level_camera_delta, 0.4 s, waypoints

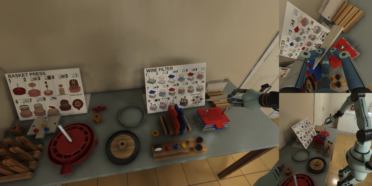R 484 496 477, -24 67 70, 22 74 -63, 0, tips 0 -10 146, 6 4 145, -5 4 146. Base. Head -9 44. Camera 1561, 0 69 72, 100 0 0

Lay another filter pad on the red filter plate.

R480530470544505514516t500522486i484484487m517481484 B500500500
